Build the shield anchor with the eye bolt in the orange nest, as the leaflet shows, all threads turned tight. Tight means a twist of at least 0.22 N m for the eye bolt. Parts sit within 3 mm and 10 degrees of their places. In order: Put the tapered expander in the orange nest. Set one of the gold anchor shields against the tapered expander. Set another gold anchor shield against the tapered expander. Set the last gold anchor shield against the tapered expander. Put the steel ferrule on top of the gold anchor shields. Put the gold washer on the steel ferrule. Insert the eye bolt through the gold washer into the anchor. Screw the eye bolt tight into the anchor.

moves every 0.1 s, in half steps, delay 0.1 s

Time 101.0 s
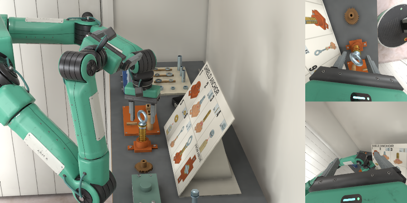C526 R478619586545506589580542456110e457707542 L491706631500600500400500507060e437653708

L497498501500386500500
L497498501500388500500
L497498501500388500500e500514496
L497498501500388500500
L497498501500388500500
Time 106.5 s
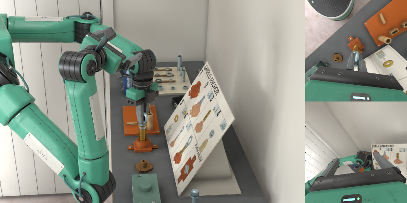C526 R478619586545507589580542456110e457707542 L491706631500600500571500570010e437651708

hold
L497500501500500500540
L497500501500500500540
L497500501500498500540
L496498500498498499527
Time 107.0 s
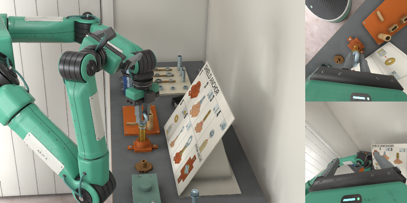C526 R478619586545507589580542456110e457707542 L491707631500600500573500568044e437651708

hold
hold
L497498501501496498500
L497498501500482500500
L497498501500460500500
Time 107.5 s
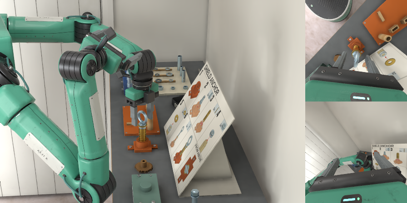C526 R478619586545506589580542456110e457707542 L490707630501600500570500571060e437651708

L497498501500430500500
L497498501500404500500
L497498501500392500500
L497498501500388500500
L497498501500388500500
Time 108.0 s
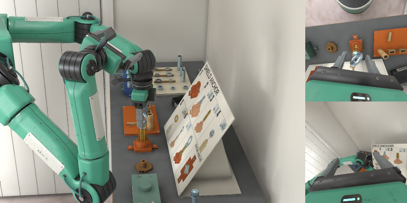C526 R478619586545506589580542456110e457707542 L490707631501600500499500600060e437652708

L499498502500388500500
L497496501500386500500
L497496501500386500500
L497498501498388499500
L497498501498388499500
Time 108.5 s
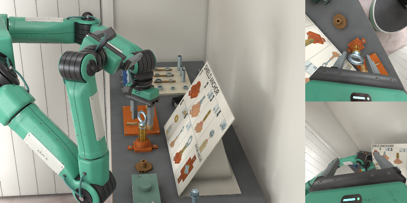C526 R478619586545506589580542456110e457707542 L491707631500600501412500547060e437652708

L497498501500388500500e500514496
L497498501500388500500
L497498501500386500500
L497498501500388500500
L497498501500388500500
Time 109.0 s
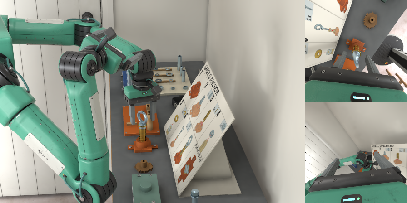C526 R478619586545506589580542456110e457707541 L491706631500600500416501445060e437655708

L497498501500386500500
L497498501500388500500
L497496501500388500500
L497496501500388500500e498518495
L497498501500388500500
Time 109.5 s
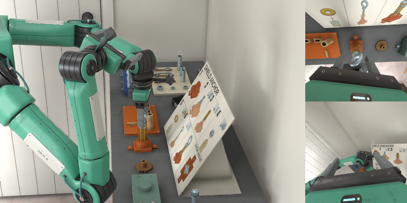C526 R478619586545506589580542456110e457707542 L491706631500600500507500400060e437657707

L496500499500388500500
L497498501500386500500
L497498501500386500500
L497498501500388500500
L497498501500390500500
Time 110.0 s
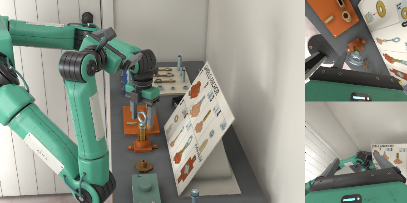C526 R478619586545506589580542456110e457707542 L491706631500600500591500458060e436660707

L497498501500394500500
L497498501500418500500
L497496501500446500460
L497498501500472500460
L497498501500492500460
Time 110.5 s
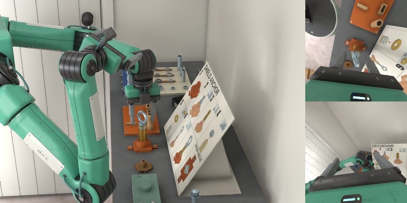C526 R478619586545506589580542456110e457707542 L491706631500600500595500532043e436662706

L497498501500500500468
L497498501
hold
hold
hold
L497498501501520498500
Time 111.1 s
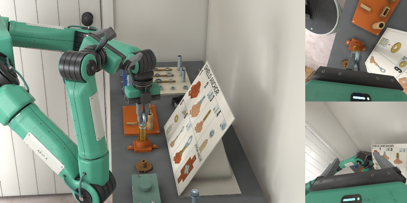C526 R478619586545506589580542456110e457707542 L490706631500600500594500533010e436662706

L497498501501544498500
L497498501498574499500
L497498501500598500500
L497498501501610498500
L497498501501614498500
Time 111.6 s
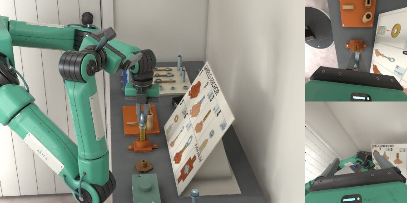C526 R478619586545507589580542456110e457707542 L490706631500600500596500471010e436659707

L497498501500616500500e501496498
L497498501500616500500
L497498501501616498500
L497500501499616497500
L497500501500614500500
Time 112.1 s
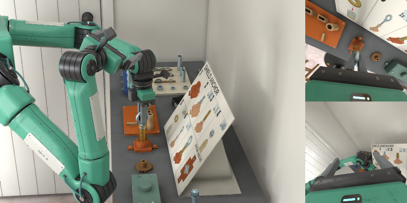C526 R478619586545506589580542456110e457707542 L490706631500600500518500402010e437657708

L498500499500616500500
L498500499500616500500
L497500501498616499500
L497500501498616499500
L497500501498608499500
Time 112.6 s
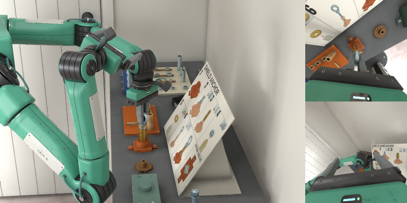C526 R478619586545506589580542456110e457707542 L490707631500600500421500439010e437654708

L498500499501584498500
L498500499500558500500
L497500501498532499500
hold
hold
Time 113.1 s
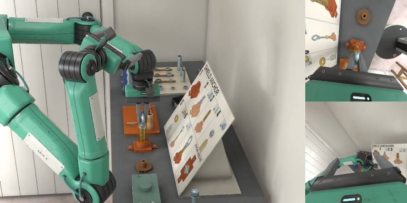C526 R478619586545506589580542456110e457707542 L490707631500600500400500490010e437653708

L498500499500504500524
hold
hold
hold
hold
hold
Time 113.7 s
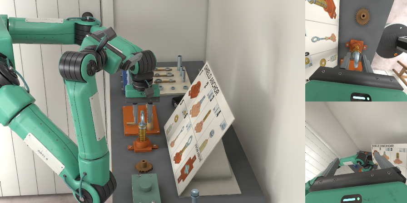C526 R478619586545506589580542456110e457707542 L491707630500600500400500492034e437653708

L497484501
L497468501
L495446502498498499500e503482499
L492430503496492499500e500476506
L480424507493474497500e498474523
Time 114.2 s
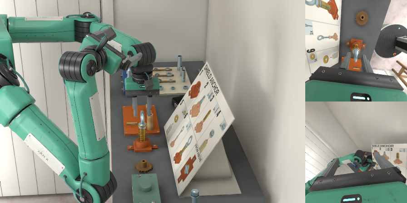C526 R478619586545506589580542456110e458707541 L490696631500600499401500489034e437649709

L468428511486452497500
L453442516479428492500
L445448522473410486500
Re499502504 L440460524475404482500e474508580
L444468524477408481500
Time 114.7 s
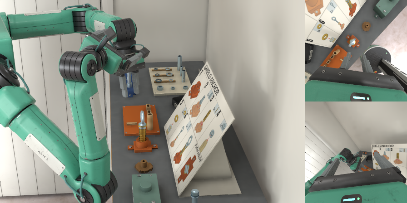C526 R478619586545507589580542456110e458707541 L478681635517597485430502429034e432646727

L459476519485428484500
L474484513492454488500
L487492506496476494500
hold
hold
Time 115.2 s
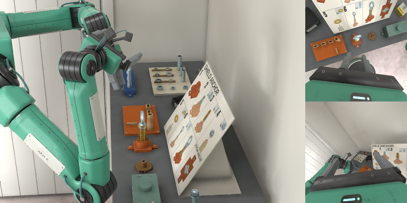C526 R478619586545506589580542456110e458707541 L472678638533594487463500407034e430645733

hold
hold
hold
hold
hold
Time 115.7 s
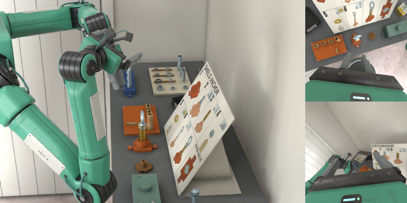C526 R478619586545506589580542456110e458707541 L472678638532594487463500407034e430645733

hold
hold
hold
hold
hold
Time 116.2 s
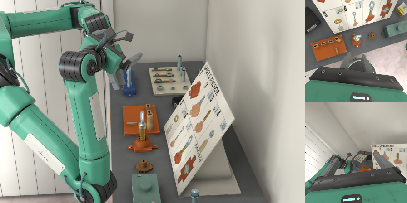C526 R478619586545506589580542456110e458707541 L472678638532594487463500407034e430645733

done
